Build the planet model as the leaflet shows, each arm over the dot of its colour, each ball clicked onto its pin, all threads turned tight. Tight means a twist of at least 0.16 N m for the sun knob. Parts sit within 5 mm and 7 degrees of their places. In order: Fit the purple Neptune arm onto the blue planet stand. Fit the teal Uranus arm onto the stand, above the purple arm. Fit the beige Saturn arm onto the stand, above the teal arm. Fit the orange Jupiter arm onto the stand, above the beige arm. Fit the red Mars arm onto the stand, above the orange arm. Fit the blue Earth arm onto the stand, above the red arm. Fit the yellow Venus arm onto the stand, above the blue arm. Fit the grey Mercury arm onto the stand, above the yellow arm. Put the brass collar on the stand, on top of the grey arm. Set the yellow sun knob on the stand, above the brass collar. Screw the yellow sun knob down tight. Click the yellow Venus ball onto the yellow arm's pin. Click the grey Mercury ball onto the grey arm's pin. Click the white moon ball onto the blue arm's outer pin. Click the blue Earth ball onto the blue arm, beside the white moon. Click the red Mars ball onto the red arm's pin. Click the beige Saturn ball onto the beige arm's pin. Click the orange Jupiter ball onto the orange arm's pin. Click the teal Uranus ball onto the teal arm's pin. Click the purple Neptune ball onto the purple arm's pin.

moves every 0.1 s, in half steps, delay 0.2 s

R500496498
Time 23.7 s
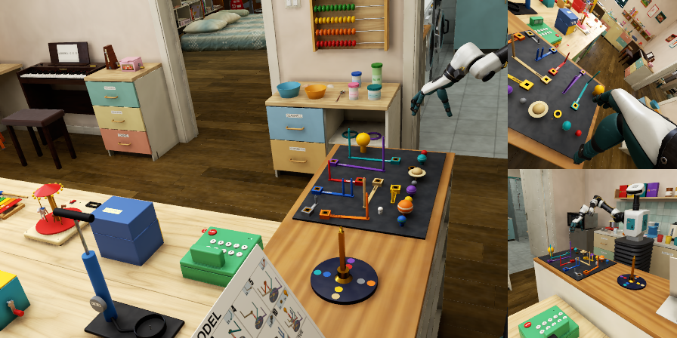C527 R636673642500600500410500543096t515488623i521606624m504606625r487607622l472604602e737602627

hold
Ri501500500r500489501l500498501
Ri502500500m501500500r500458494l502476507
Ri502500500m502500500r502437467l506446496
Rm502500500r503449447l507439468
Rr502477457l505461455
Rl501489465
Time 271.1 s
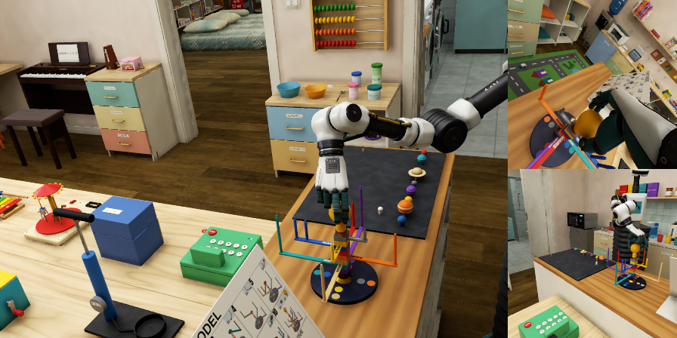C527 R534670499500600500495500400059t515509624i524584625m506584626r490541566l478539560e608639538

hold
hold
hold
R502496498500502500500t500505500i500495500m500495500
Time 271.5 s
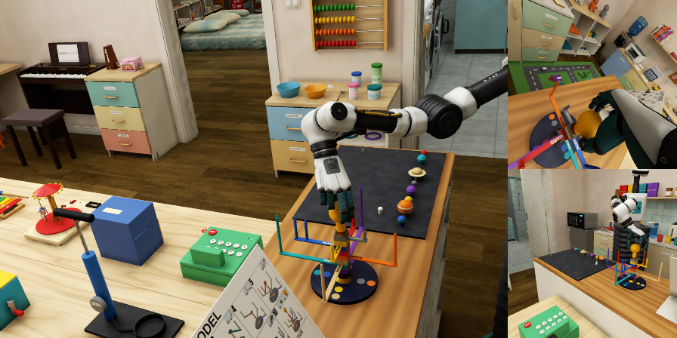C527 R535669500500600499515499401059t515509624i524584625m506584626r490540566l478539560e605630537

R502496498500506500500
R504496499502520500500t500505500i500495500m500495500
R506498499500534500500t500503500i499500500m500499499
R507498497500554500500t501509499i499498500m500497499r500500498l500500498
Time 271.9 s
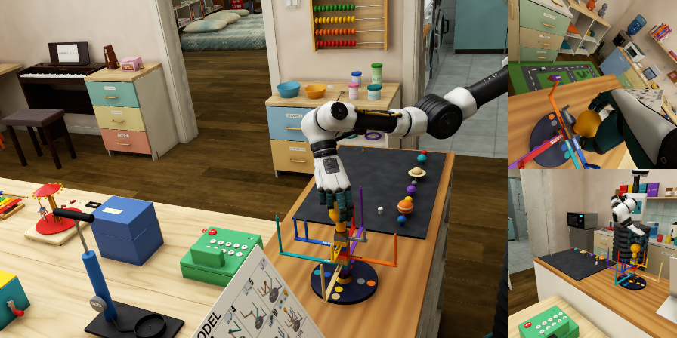C527 R534669500500600499512499401052t515512625i524579625m506579626r490540566l479539560e605630538

R504496499500570500500t501517498i499494499m500494498r500500497l501500497
R505496497500580500500t502520497i500491499m500492498
R505496497500592500500t502517497i500493499m500493498r500500497l501501497
R505496497500604500500i499491499m500490498r500500497
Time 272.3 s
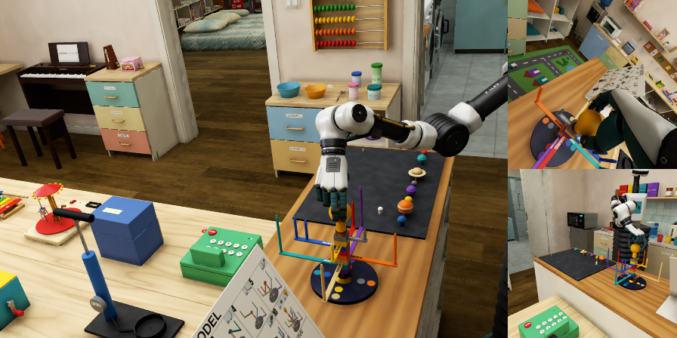C527 R535669500500600500472500404047t514516624i523578625m506578625r490540564l479539558e611644539

R505496497500610500500t502513498i499493499m500492499l500500498
R505496497502612500500t502510499i499494500m500494499r500500497l500500498
R504496499502612500500t502508500i500495500l500500498
R504498499502612500500t503506500i500496500m500495500r500500497l500501498
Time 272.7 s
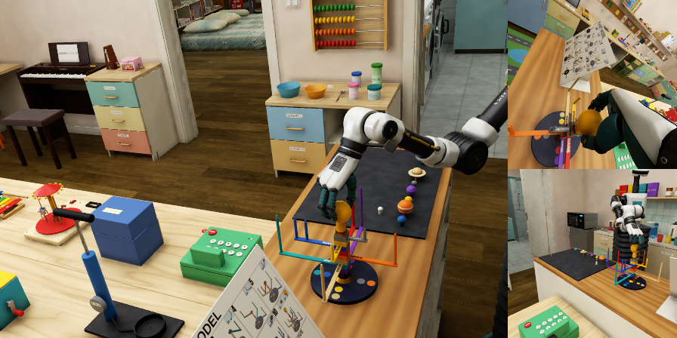C527 R535669500500600499416500446046t514516624i524577625m506578625r491540561l479540555e621656533

R504498499502612498500t502504500m500496500r499501498l500501498
R504498499502610498500t502503500i499497500r499502499l500501499
R505498497502610498500t501502499m500496499r499502501l500500501
R505498497504604499500t501501499m500497499r500501503l500499502
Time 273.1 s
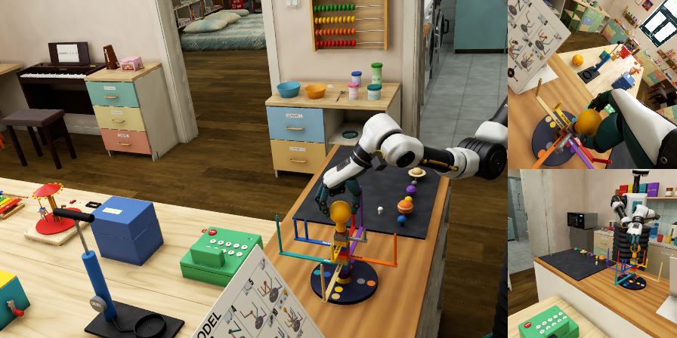C527 R535669500500600499402500521047t515516625i524579626m506579626r490540558l479541552e628655520

R505498497504590499500i500497499r500500503l501499503
R506498499502570498500t500505500i499495499m500494499
R508496499500540498500t500509500i499493499m500493499r500500499l500500499
R508496499500514498500t500510499i499492499m500491498r500501497
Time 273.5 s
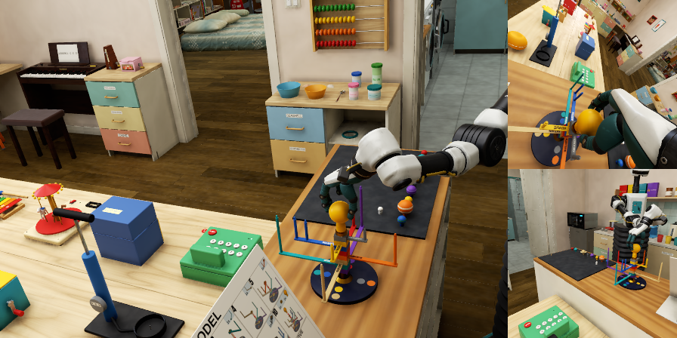C527 R534669500499600500441500581048t516516624i524579625m506579625r490541561l479540555e621638513

Rl500501498
Rt500508499i499494500m500494499r500501497l501501498
R504496499500500500500t499506499m500495499
Rl500501499
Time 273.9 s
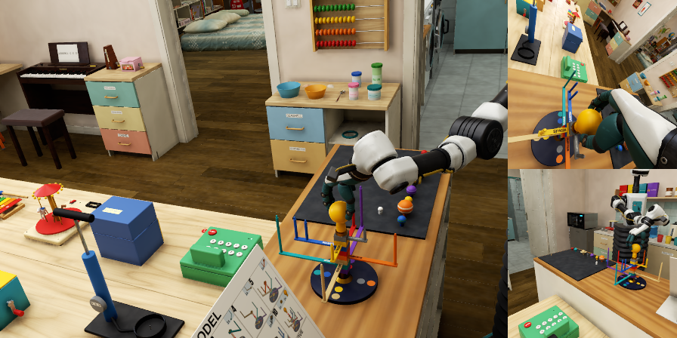C527 R534669500499600500446500584047t516516624i524578625m506578625r490542558l478541553e620636513

Ri499495499
hold
hold
R504496499500500500500
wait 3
R506496499502498498500t500504500i500497500m500496500
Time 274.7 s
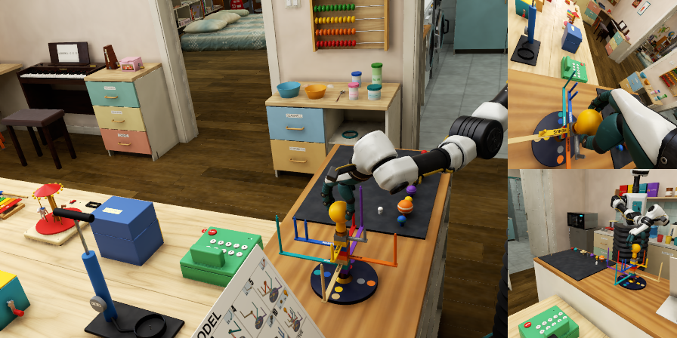C527 R534669500499600499447500585047t515516624i524578625m506578625r490543557l478542552e620635513

R507498497502492498500t500501500i500499500m500499500
R507498497500480498500t500498500i500502500m500502500
R507498497500464498500t499496500i500503500m500504500
R506498499500442500500t499495500i500504500m500504500
R504498499500420500500
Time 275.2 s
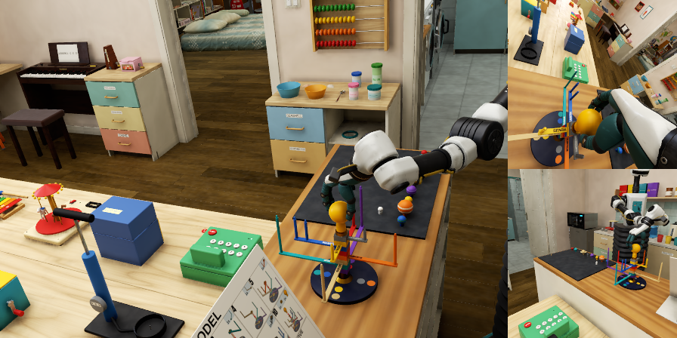C527 R534669500500600500442500581049t516515624i524580625m506580626r490543557l478542552e621637513

R502496500500404500500t500498500
R502496500500396502500
R502496500500392502500r500499501l500499501
R502496500500388502500r500498504l501498503
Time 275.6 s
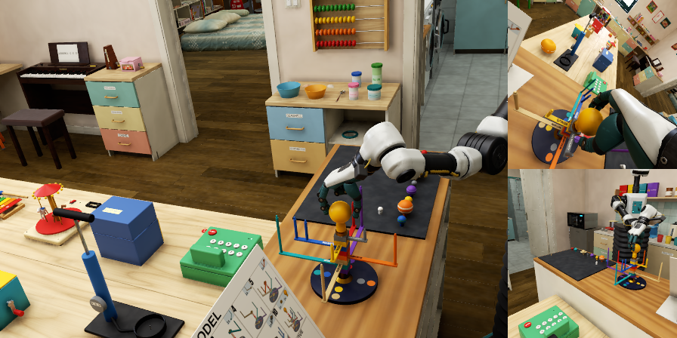C527 R535670499501600500409501542058t515511624i524583625m506584626r490543557l478542552e626650517

R502494500500388502500r500499504l500499502
R504498501500390500500l501499505
R504496501500390500500r500499505
R502496500500388500500r500499505l500499504
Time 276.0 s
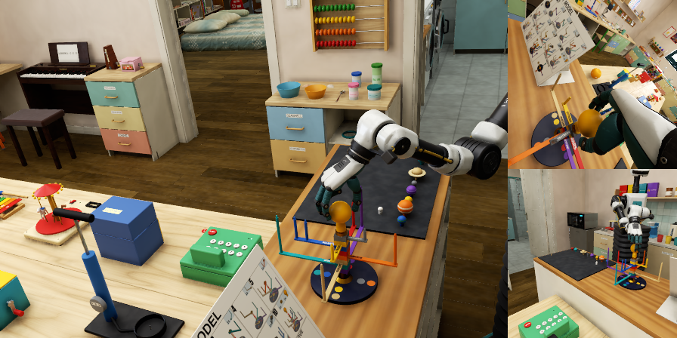C527 R535670500500600500409500459058t515510624i524583625m506584626r490541560l478540554e623657530

R502496500500390500500l500499502
R502496498498394498500r500500502l500500502
R504494499498406498500
R504494501498426498500
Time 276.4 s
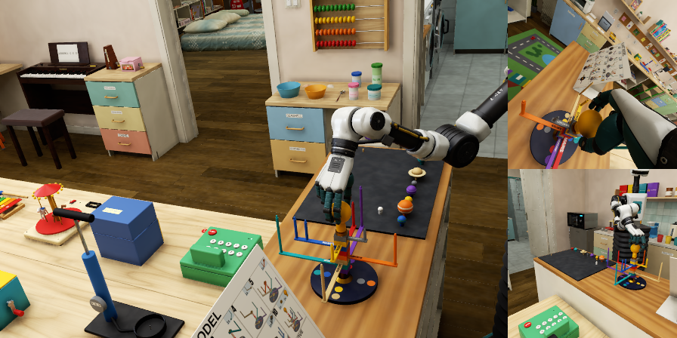C527 R535670500499600501463500407058t515510624i524583625m506584626r490540565l478539559e612647538

R504494501500442500500
R506494501500466500500
R506494499500486500500
hold
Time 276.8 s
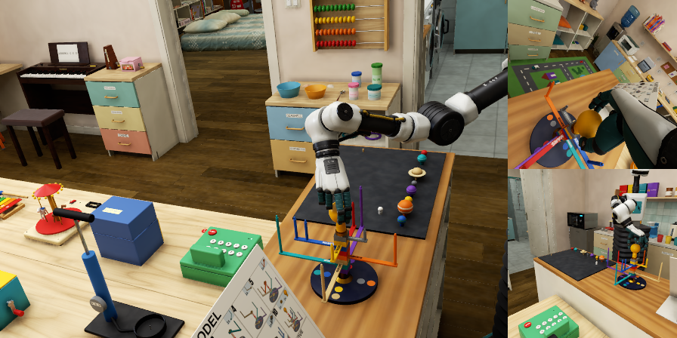C527 R534669500500600500512500401058t515510624i524583625m506584626r490540566l479539560e605630537

hold
hold
R504496499500502500500t500505500i500495500m500495500
R504496499500506500500
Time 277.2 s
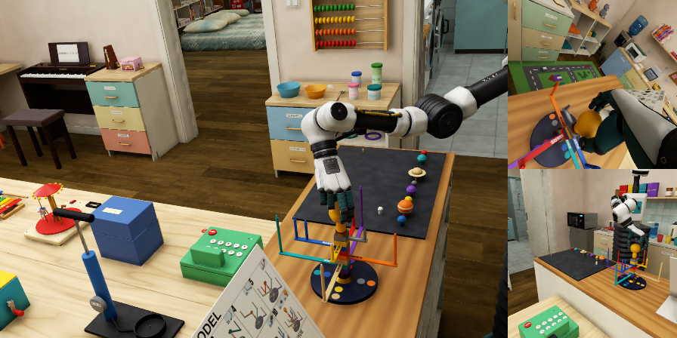C527 R535669500500600500515500401058t515510624i524583625m506584626r490540566l479539560e605630537

R504498499500518500500t500505500i500495500m500495500
R504498499500534500500t500503500i499500500m500500499
R504498499500554500500t501510499i499498500m500497499r500500498l500500498
R504496499500568500500t501517497i499494499m500494498r500500497l501500497
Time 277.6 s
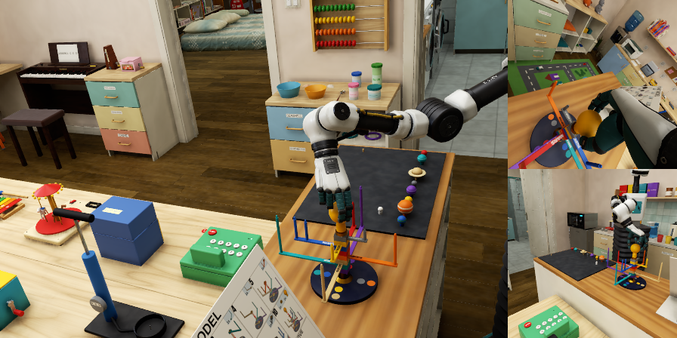C527 R535669500500600500506500400051t515513624i524578625m506579626r490540566l479539560e606632538

R505496497500580500500t502521497i500491499m500492498
R505496497500594500500t502517497i500492499r500500497l501501497
R505496497500606500500i499491499m500491499r500500497
R505496497500610500500t502513498i499493499m500493499l500500498
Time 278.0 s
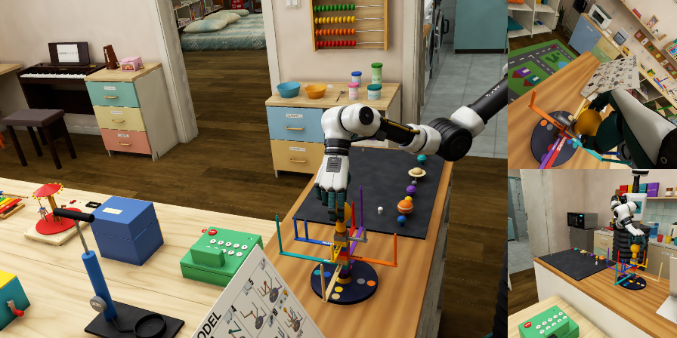C527 R535670500500600500450500414046t514516624i524578625m506578625r490540563l479540556e616651537

R505496497502612500500t502510499i499494499m500494499r500500497l500500498
R504496499502612500500t503508499i500496499m500495499l500500498
R504498499502612500500t503506500i500496500r500501497l500501498
R504498499502612500500t503505500m500496500l500501498
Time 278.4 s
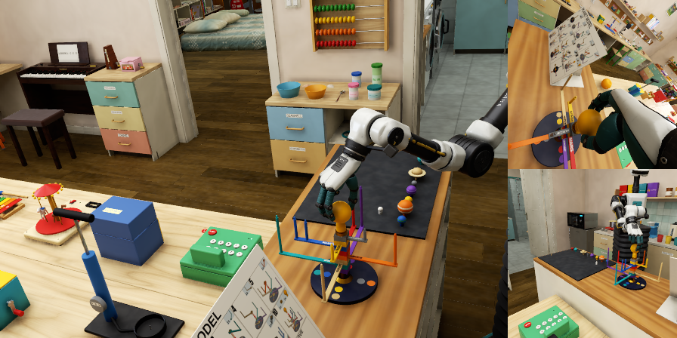C527 R535670500500600499407500464047t514516624i524578625m507579625r490540560l479540554e624657530

R505496497504610499500i499495500m499494499
R505498497502608498500t501506499r499502500
R505498497502604498500t500505499
R504498499502590498500
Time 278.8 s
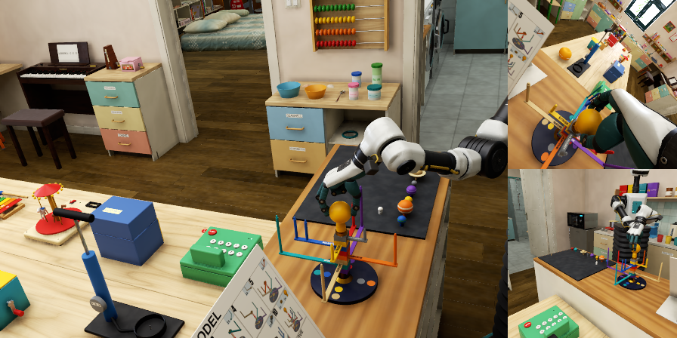C527 R535669500500600499408500540048t516516624i524579626m506579625r490541557l478541552e627653518

R506496499502570498500t500507499i499494499m500494499
R506496499502540498500t500508499r500500499
Rt501509499i499494499
Rm500494499r500501498
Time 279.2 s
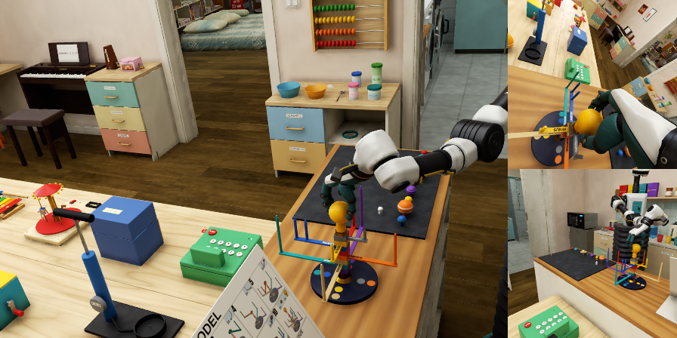C527 R534670500499600500444500583047t515516624i524579625m506579625r490542558l478541552e621638513

Rt500508499l500501499
hold
Rt500504500i500497500m500497500
R507496497500496500500t500499500i500501500m500501500r500499501l500499501
R507496497500486500500t500498500i500502500m500502500
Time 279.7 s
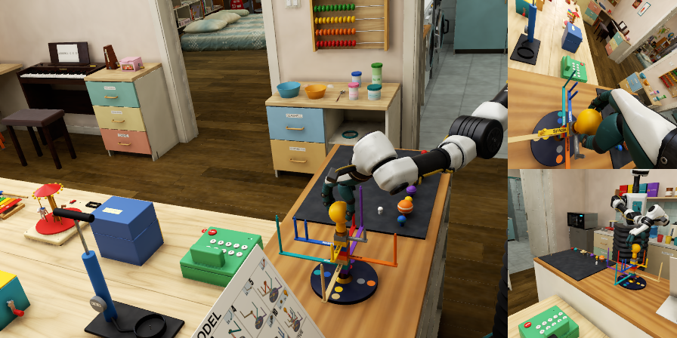C527 R534670500500600500447500585047t516516624i524579625m506579625r490543556l478542551e620635513

R507498497500472498500t500496500i500504500m500504500
R504498499500450498500t500496500i500503500m500503500
R502498500500426500500
R502496502502410500500m500501500
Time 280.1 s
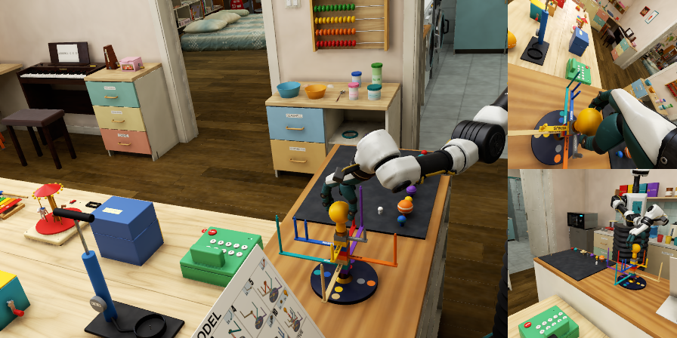C527 R535670499500600500436500577054t516513624i524583625m506582625r490542557l478541552e622639513

R504496501502402502500t500499500
R504496501500394502500t500499500r500500502l501500501
R504498501500390500500t499499500r500498503l501498503
R502496500500388500500t499499500r500498506l501497503
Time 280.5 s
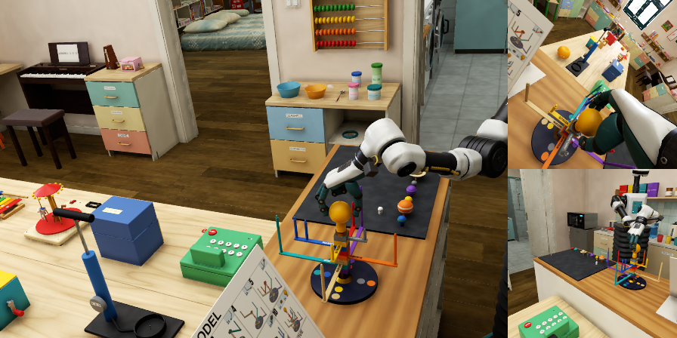C527 R535670499500600500401500514057t516511624i524584625m506584625r490542557l478541552e628655520

R502496498500388500500r500499505l500499505
R502496498500388500500r500500504l500500504
R502494498500390500500r500500502
R502496500498390500500r500500502l501500502
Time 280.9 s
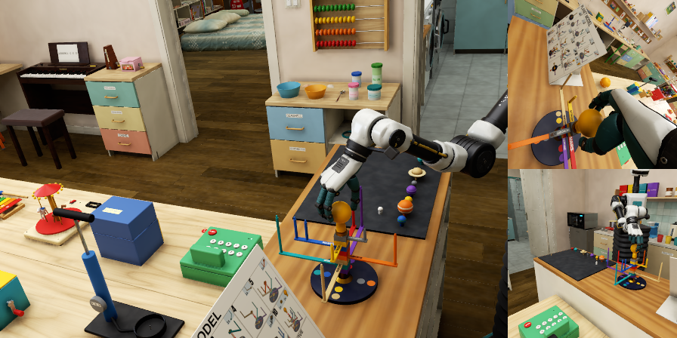C527 R535670500500600501414500448058t515510624i524584625m506584625r490540563l478539556e624657529

R502494500498396498500r500500502
R504496501498402498500
R504494499498418500500
R504494501498436500500
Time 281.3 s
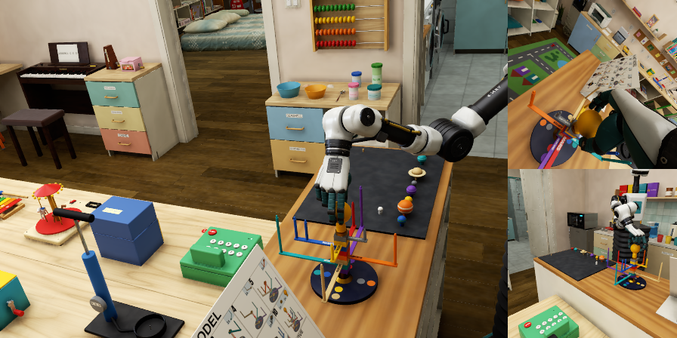C527 R535670500500600501472500404058t515510624i524584625m506584625r490540566l479539559e613648538

R504494501500456500500
R504496501500476500500
hold
R504496499
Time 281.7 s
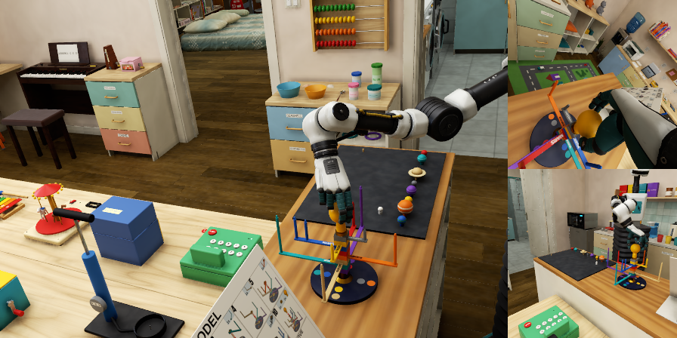C527 R535670500500600500513500401058t515510624i524584625m506584625r490540566l479539559e606632538

hold
Rt500505500i500495500m500495500
hold
R504496499500502500500t500505500i500495500m500495500
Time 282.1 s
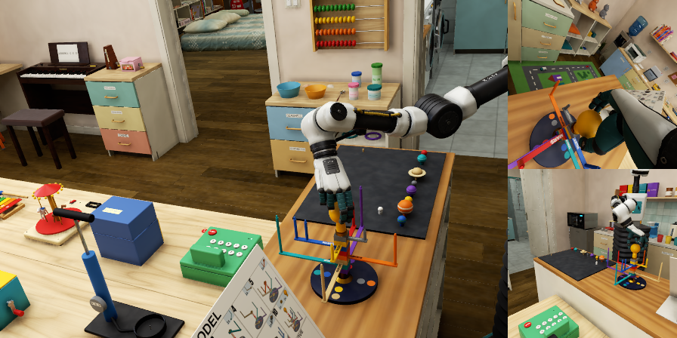C527 R535670500500600499515499401058t515510624i524584625m506583625r490540566l479539559e605630537

R504496499500506500500t500499500i500495500m500495500
R506496499500510500500i500495500m500495500
R506496499500522500500i500495500m500495500
R504498499500536500500t500505500i500498500m500498500
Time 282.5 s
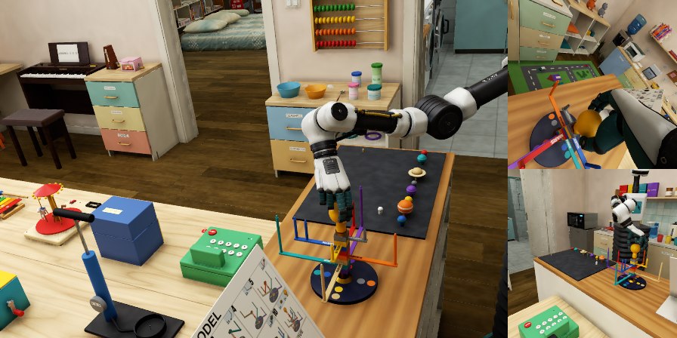C527 R535670500500600499512499401050t515512624i524577625m506577625r490540566l479539559e605630538

R504498501500556500500t501517498i499494499m500494498r500500498l500500499
R504498501500574500500t502527495i499490497m500489496r500500497l500500497
R504498501500582500500t502529494i498487497m500486495l501500497
R502496498500584500500t503529494i498484497m499483495r500500497
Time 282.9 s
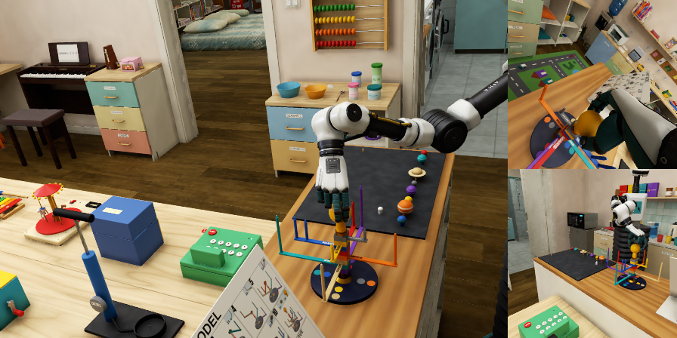C527 R535670500500600500482500402046t515514624i524575625m506576626r490540565l479539559e609641539

R502496498502584500500r500500497l501501498
R504496499502584500500l500500498
R504496501500584500500m500483495r500500497l500500498
R504496503500584500500l500500498
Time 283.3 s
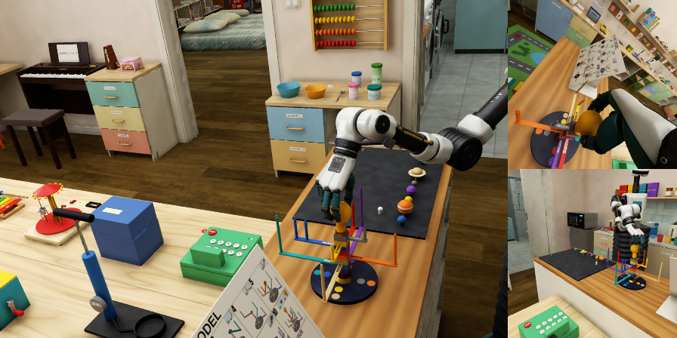C527 R535670499500600500430500428045t514515624i524574625m506576625r490540561l479540555e619654536

R504498503502584500500
R504498503502584498500t508528494r500501497l500501498
R504496503500480500500t513528494m498481494
Rt517527494m498479493
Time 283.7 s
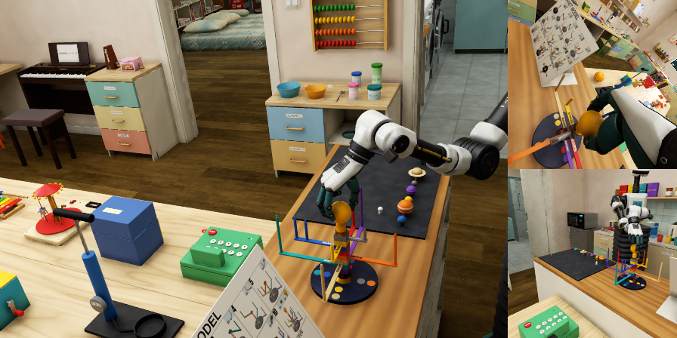C527 R535670498499600499403499477043t506516623i525573625m508577626r490540559l479540553e626657526

hold
R506496501500496500500t507527494m499481494r499501499l500501499
hold
hold
